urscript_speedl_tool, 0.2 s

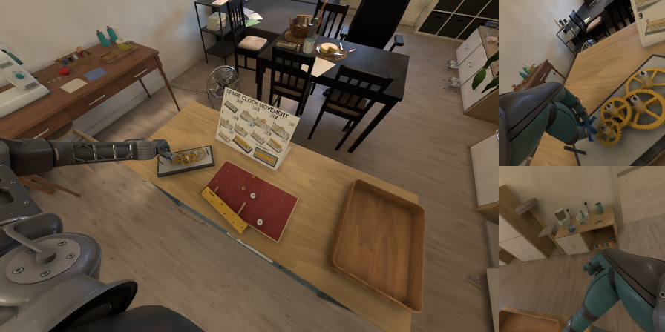R 503 495 -317, 26 57 78, 83 29 -49, 96, tips 15 -12 123, 21 106 124, 4 106 125, -13 107 122. L -427 704 494, -11 99 3, 11 5 -99, 1, tips 14 -39 124, 24 -58 125, 5 -53 125, -10 -43 56. Base. Head 36 59. Camera 788, 0 85 52, 100 0 0

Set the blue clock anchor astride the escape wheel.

speedl(in_tool([0.000, 0.000, 0.000, 0.00, 0.00, 0.00]), a=5) # right
rq_move(0) # right
set_thumb([0.000, 0.000, 0.000]) # right
set_index([0.000, 0.000, 0.000]) # right
set_middle([0.000, 0.000, 0.000]) # right
set_ring([0.000, 0.000, 0.000]) # right
speedl(in_tool([-0.001, 0.001, 0.026, 0.00, 0.00, 0.00]), a=5) # left
rq_move(255) # left
set_thumb([0.000, 0.000, 0.000]) # left
set_index([0.000, 0.000, 0.000]) # left
set_middle([0.000, 0.000, 0.000]) # left
set_ring([0.000, 0.000, 0.000]) # left
set_base([0.000, 0.000, 0.00])
set_head([0.00, 0.00])
